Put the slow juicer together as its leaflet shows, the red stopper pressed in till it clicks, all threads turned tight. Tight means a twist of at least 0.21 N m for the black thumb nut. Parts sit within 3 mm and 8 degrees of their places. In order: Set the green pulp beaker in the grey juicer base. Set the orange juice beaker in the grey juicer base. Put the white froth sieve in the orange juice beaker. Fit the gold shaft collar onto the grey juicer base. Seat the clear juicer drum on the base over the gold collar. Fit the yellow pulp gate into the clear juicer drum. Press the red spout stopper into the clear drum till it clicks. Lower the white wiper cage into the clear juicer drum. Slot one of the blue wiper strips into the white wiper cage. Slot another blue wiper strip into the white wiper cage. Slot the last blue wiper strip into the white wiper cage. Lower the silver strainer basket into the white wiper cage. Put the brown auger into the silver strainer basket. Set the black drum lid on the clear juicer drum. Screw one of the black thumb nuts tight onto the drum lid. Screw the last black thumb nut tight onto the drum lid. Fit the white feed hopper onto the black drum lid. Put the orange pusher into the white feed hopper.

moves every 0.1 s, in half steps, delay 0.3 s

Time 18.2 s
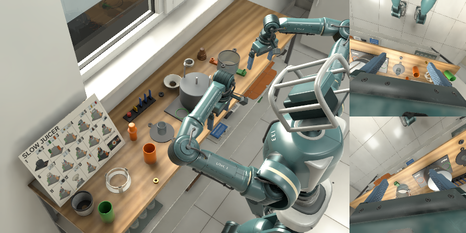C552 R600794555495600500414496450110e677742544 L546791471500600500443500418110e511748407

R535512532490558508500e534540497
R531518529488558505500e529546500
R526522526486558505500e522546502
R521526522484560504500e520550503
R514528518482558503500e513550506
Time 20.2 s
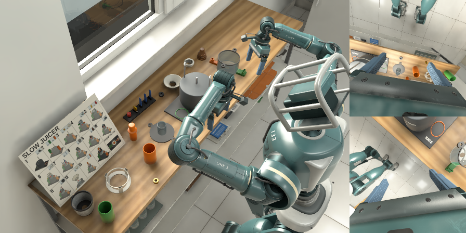C552 R597813569486597482478515596110e674780555 L546791471500600500443500417110e511747406

R474484503508526488500e465474507
R479482502509524490500e469478506
R482484503510522492500e476480504
R486486505510520492500e479478502
R488486505508518494500e479480502
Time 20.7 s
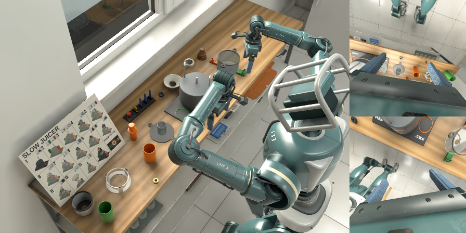C552 R589810569493599489503512599110e663775558 L546791471500600500444500417110e511748406

R492486506507514496500e483484502
R495488505507512496500e487486501
R497492503505508497500e492488500
R498496501502504499500
R498498499
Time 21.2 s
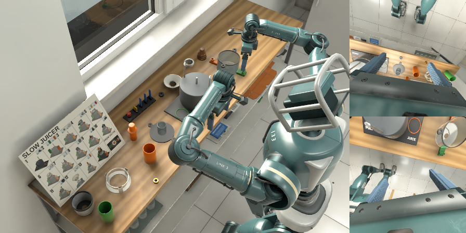C552 R586806570499600498522502598110e658770559 L546791471500600500443500418110e511748406

hold
hold
hold
B504498495
B514492484
B526485469
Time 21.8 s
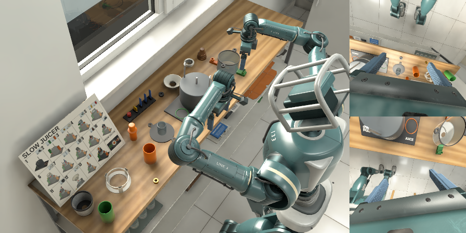C552 R585805571500600500525500597110e657769559 L546791471500600500443500417110e511748406

B537478455
B546473445
B551470439
B553468436
B551469437
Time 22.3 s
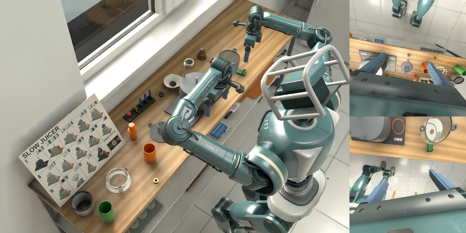C552 R594805587500600500535500594110e663769566 L545791492500600500435500424110e505748426

B547471442
B540476451
B531482463
B519489477
B507496491
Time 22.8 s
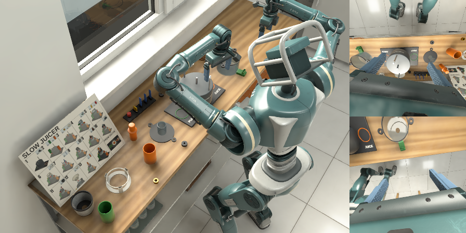C552 R620805619500600500555500584110e682769583 L550791537500600500420500440110e496748483

hold
hold
hold
hold
hold
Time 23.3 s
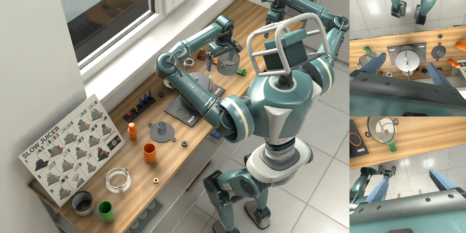C552 R627805625500600500560500580110e689769588 L553791548500600500416500445110e496748502

hold
L489504487500496500460
L475508470500490500500
L451518445500480500500
L432526423500474500500
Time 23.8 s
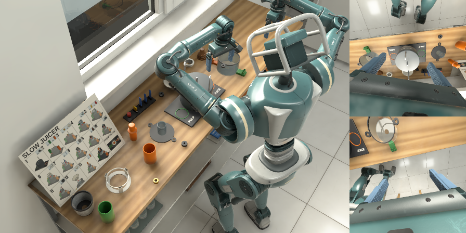C552 R627805625500600500560500580110e689769587 L553791548500600500417500445110e496748501

L421534410500470500500e442528388
L418538405500468500500e448534374
L419540403498468499500e458542366
L419540403498468499500e472548360
L416540404499466502500
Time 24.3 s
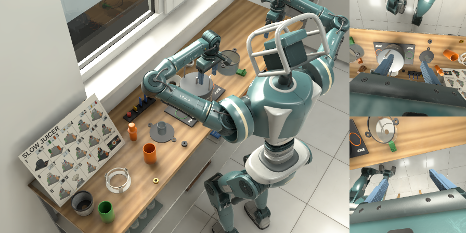C552 R627805625500600500560500580110e689769588 L537797530500600501430501428070e484753483

L416540404499466502500
L416540404498468499500
L416540404498468499500
L416540404499468502500
L417540402499468502500
